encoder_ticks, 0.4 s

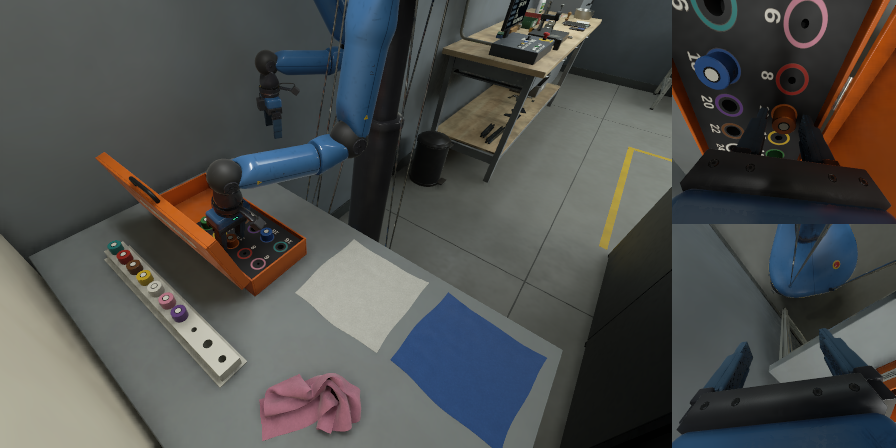R joints -3 -41 137 0 -96 3, 190 -211 132, 0 0 -100, 0 100 0, 94. L joints 8 -1 97 11 -93 -72, 448 223 74, 8 -19 -98, 91 42 0, 45. Torso joints 845. Base. Camera 474 871 701, -33 -64 -69, -90 43 4
2018,1583,3602,2048,959,2078,94,2139,2040,3149,2177,993,1228,45,845,0,0,2048

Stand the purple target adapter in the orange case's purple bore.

2016,1582,3603,2048,959,2079,94,2163,2031,3229,2180,918,1219,45,845,0,0,2048
